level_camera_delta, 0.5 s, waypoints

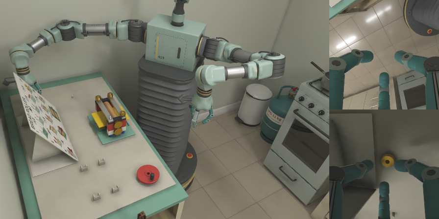R -611 951 1170, 9 98 -15, 0 15 99, 40, tips 0 -28 147, 24 14 147, -24 14 146. L 223 805 926, 1 100 0, -53 0 85, 40, tips 0 28 146, 24 -14 146, -25 -14 146. Base. Camera 1847, 6 63 77, 100 -9 0

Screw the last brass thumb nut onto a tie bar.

R504549500t500500500i500500500m500501500 L500500500500500500501t500500500i501500500m499500500 B500500500
